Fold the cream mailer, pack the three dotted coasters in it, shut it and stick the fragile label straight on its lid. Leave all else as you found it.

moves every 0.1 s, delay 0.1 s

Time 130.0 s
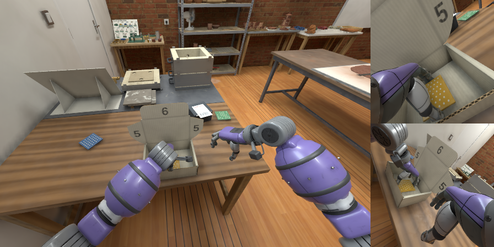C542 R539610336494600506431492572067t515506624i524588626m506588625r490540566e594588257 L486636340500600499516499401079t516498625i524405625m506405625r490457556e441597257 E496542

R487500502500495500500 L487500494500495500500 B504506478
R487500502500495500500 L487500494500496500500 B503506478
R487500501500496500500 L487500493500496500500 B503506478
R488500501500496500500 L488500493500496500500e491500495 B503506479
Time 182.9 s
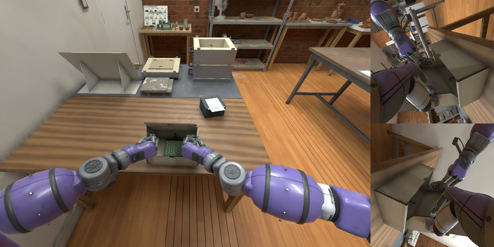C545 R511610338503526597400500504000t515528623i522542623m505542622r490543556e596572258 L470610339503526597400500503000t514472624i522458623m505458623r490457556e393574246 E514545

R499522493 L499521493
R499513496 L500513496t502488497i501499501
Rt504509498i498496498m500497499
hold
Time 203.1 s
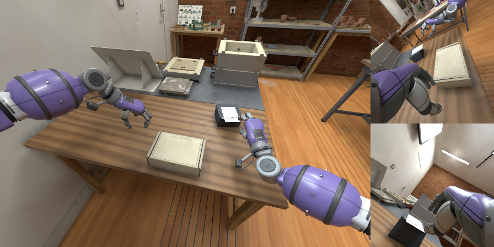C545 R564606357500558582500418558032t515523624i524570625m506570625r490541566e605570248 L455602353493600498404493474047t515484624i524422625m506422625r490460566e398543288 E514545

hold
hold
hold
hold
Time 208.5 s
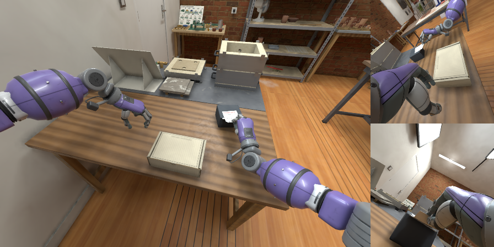C545 R563613368501550587501413550000t515540623i524550625m506552625r490541559e595576255 L455602354493600498404493474047t515484624i524422625m506422625r490460566e399543288 E514545

R500475474
R499475474m499494497r500501498
R499474475e521487484
R495476475
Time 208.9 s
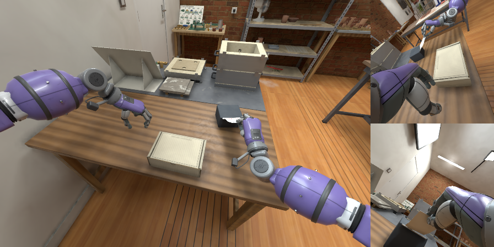C545 R563601357501550587501413550000t515540623i524550625m506552625r490542556e605572246 L455602354493600498404493474047t515484624i524422625m506422625r490460566e399543288 E514545

R475484477500502500500
R454493479500504501500
R443497479501505502500e473524511
R441497479501506502500e467525514
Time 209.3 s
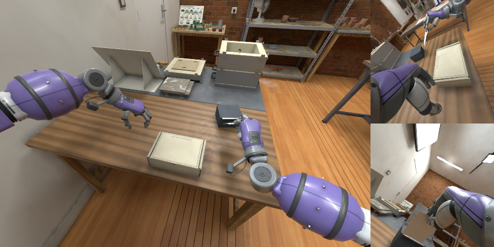C545 R550596347504550586504414550000t515540623i524550625m506552625r490542556e601576246 L455602354493600498404493474047t515484624i524422625m506422625r490460566e399543288 E514545

R440497478500506502500e461527514
R441498478500506501500e455527512
R443497479501505501500e452524510
R442497479500505502500e448522508
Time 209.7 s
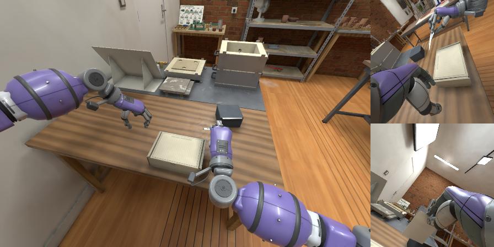C545 R524594337511550586510413549000t515540623i524550625m506552625r490542556e582587251 L455602354493600498404493474047t515484624i524422625m506422625r490460566e399543288 E514545

R441497479500505502500e443520506
R445498481500505501500e443515504
R455506490500504501500e451510503
R469513499500503501500e464505502
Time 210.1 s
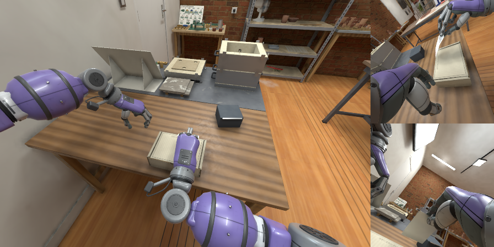C545 R500594329516550585516414548000t515540623i524550625m506552625r490542556e559594253 L455602354493600498404493474047t515484624i524422625m506422625r490460566e399543288 E514545

R484511502500502501500
R496503501
hold
hold
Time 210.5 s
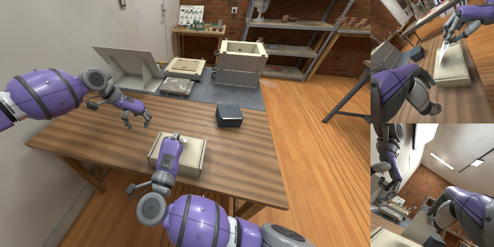C545 R494597329518550585518414547000t515540623i524550625m506552625r490542556e553595253 L455602354493600498404493474047t515484624i524422625m506422625r490460566e399543288 E514545

R500507504500501500500 L512504496
R500514506499502500500 L524508491500499500500
R500517503498502501500 L529509489
R499516499496501501500 L528508489500499500500
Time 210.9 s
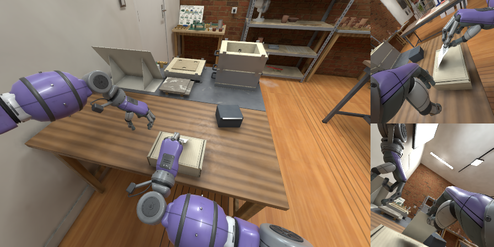C545 R494601331520551584519414548000t515540623i524550625m506552625r490542556e552595253 L462604351493600498404493474047t515484624i524422625m506422625r490460566e400544289 E514545

R499516497494500501500 L528508489500499500500
R499516496493499502500 L528508489
R499516497492499503500 L528508489
R499516498491499503500 L528508488
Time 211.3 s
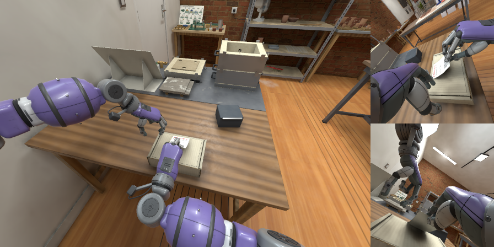C545 R494608329518559579521419555000t515540623i524550625m506552625r490542556e551597250 L474608346493600498404493473047t515484624i524422625m506422625r490460566e403547291 E514545

R500516498490499503500e501500498 L525508487
R500515498489499503500e502500499 L522508486
R500509499t500510496m500495497r500501500 L519509487
R500504500498500500500 L516511489
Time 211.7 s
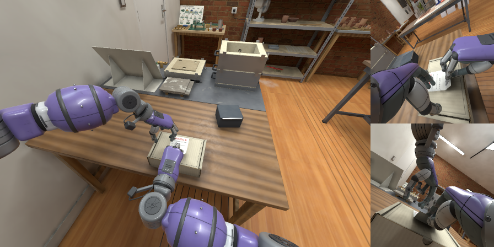C545 R493615328514570570524429566000t515540623i524550625m506552625r490542556e551597249 L484611341493600498404493473047t515484624i524422625m506422625r490460566e407549293 E514545

L511512492
R501500500 L506513494
L503513497
L502511498
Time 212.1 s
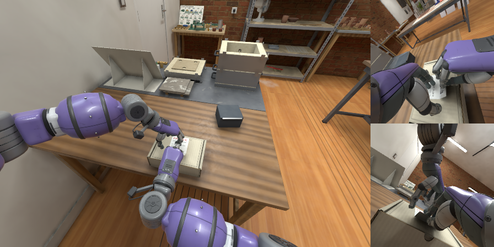C545 R493615328514570570524429567000t515539623i524549625m506551624r490543556e551597249 L488617337493600498404493473047t515484624i524422625m506422625r490460566e408552294 E514545

L501507498
L500505498
Ri497493497m500496499 Lm500498501
Li501499501m501497501
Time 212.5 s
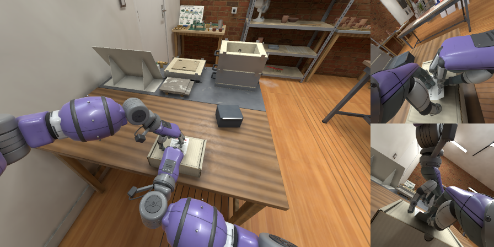C545 R493615328514570570524429567000t515539623i524549625m506551624r490543556e551597249 L489618337494600499404494472046t515484624i523423625m506424624r490460566e408553293 E514545

Rt500509498i498494498m500497499
Rt500503499i500498499m500499499 Lm501496501
Rt500499500i501500500m500501499 Li501498501m500496501
Ri501504501
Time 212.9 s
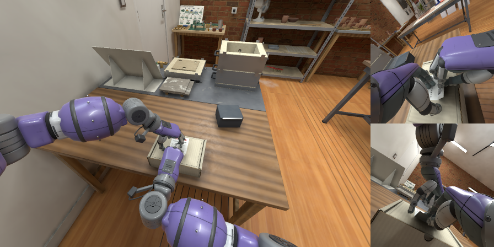C545 R493615328514570570524429567000t515538624i523549625m506552625r490543556e551597249 L489618338494600499404494472046t515484624i523424625m507423625r490460566e408553293 E514545

Rt500499500i501504501m500503500
Rt500498499i500504500m500503500 Li501497500m500497501
Rt500495500i501509501m500507501r500499502
Rt499493500i501515500m500506501r500499505 Li501496500
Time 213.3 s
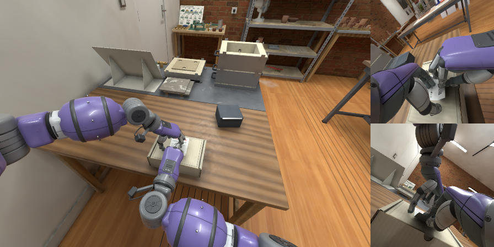C545 R494615328515570570524429567001t515535624i523549625m506554624r490543556e551597249 L489618337494600499404494472046t515484624i523424625m506423625r490460566e408553293 E514545

Rt499493501i501512500m500505501r500499505
Rt499495501r500499505 Li501496501m500496502
Rt500497500r500499505
R498497495t500498500m500501500r500499504
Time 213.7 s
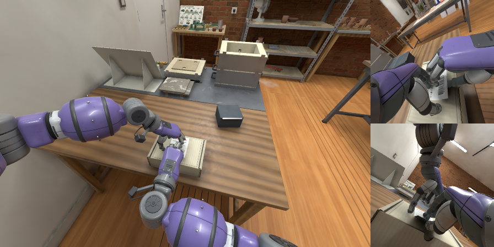C545 R494615328515570570524429567018t515528625i524561625m506560625r490542562e551597250 L489618337494600499404494472047t515484624i523423625m506422625r490460566e408553293 E514545

R497495490r500499503
R495493486499500501500
R495492484497500501500t500501500 Li501495500
R494492484496499501500 Li500495500m500495502
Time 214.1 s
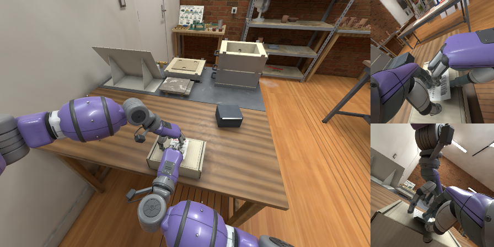C545 R493614325515571569524430567020t515527625i524561625m506561625r490540566e551598248 L489618337495600499404495473046t515484624i525423626m506423625r490460566e408552293 E514545

R494493485496499501500t500502499
R496495489t500503499
Rt500503500 Lm500494502
R500500501t500504500 Li499498500
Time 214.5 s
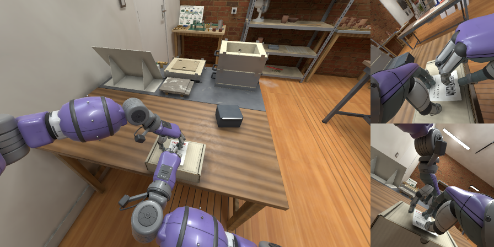C545 R491612320513574566524433570017t515529624i524561625m506561625r490540566e551599246 L489618337495600499404495473048t515484624i525420626m507423625r490460566e408553294 E514545

Li499499500
hold
R500501501 Li499500500
R498502500497500501500t500494500i500506500m500506500
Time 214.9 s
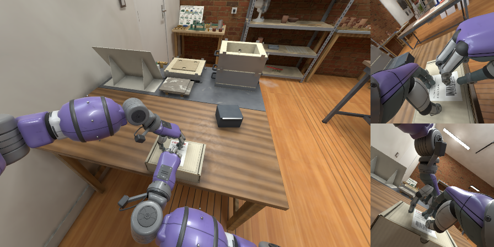C545 R491612320513574566524433570014t515532624i524561625m506561625r490540566e550599246 L489618337495600499404495473048t515484624i524420625m507423625r490460566e408553294 E514545

R493504497493499503500t500488500i500512500m500512500e497500501 Li500501500m499494502
R489506495491498504500t500485500i500514500m500514500 Li500501500m499493502
R488506494490498503500m500510500 Li500502500
R488507494489498503500t500495500e494499501
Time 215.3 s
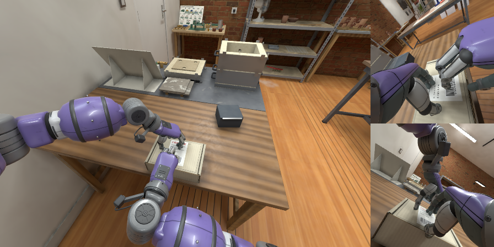C545 R487614317509582557526443578042t515518624i524575625m506575625r490540566e548599246 L489618337495600499404495473048t515484624i524420625m506423625r490460566e408553294 E514545

R489507495490498504500e497496508
R491507497492498503500e499495510 Li500502500
R495509500e501496509
R498510504e501497506 Le501498502
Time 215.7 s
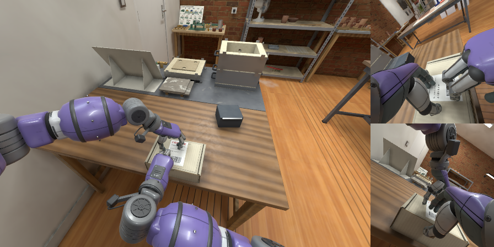C545 R483618315504588548525453584045t515517624i524576625m506577625r490540566e547597249 L489618337495600499404495473047t515484624i524422625m506422625r490460566e408553294 E514545

R499510505e500499502
R499510505e499500500 Lm500494502
R499510504e499500500
R503508502
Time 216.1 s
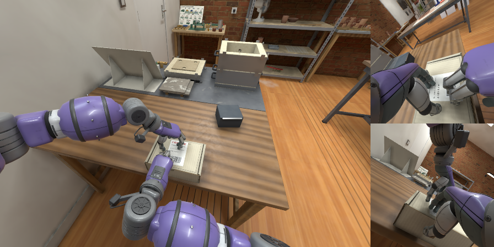C545 R483622317504588548525453585045t515517624i524576625m506577625r490540566e547597250 L489618337495600499404495473047t515484624i524423625m506422625r490460566e408552294 E514545

R510504500
R516503497 Lm500495502
R519502496
R519503496 Li500499500
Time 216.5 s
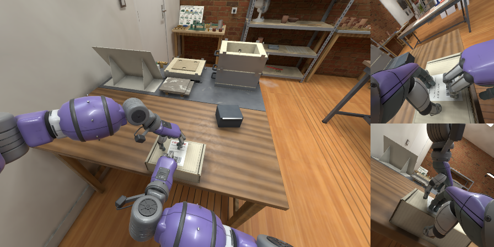C545 R488622316504588548525452584045t515517624i524576625m507578625r490540566e552598248 L489618337495600499404495473047t515484624i524423625m506421625r490460566e408552294 E514545

R518504496m499498501 Lm501495502
R514504497m499497501 L499506495
R508503499 L501505485
Rm499495500 L506504480m501496502
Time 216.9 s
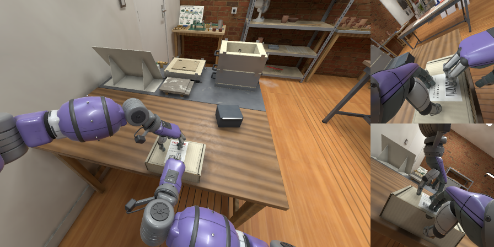C545 R493622315504587548525452584046t515517624i524576625m507579626r490540566e557598246 L490618335494600500404495472048t515484624i524422625m506421625r490460566e407552293 E514545

L514504484m501497502
Rm499495499 L516504496
Rm499494499 L513504510
L503504517
